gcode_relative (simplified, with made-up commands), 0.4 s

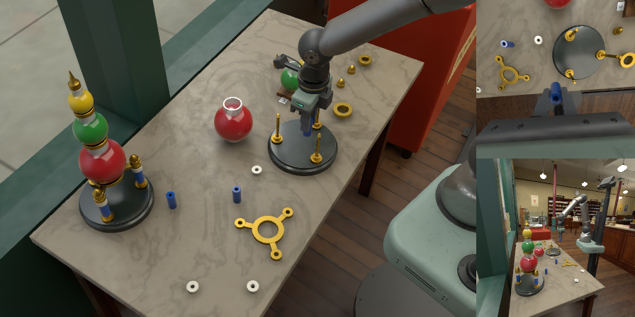R 415 152 212, 0 0 -100, 26 -97 0, 20. Base. Camera -106 814 1085, 49 -41 -77, -67 -74 -3

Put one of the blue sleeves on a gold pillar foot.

G91 G1 X1.1 Y-45.1 Z-23.7 A0.0 B0.0 C0.0 S0.0
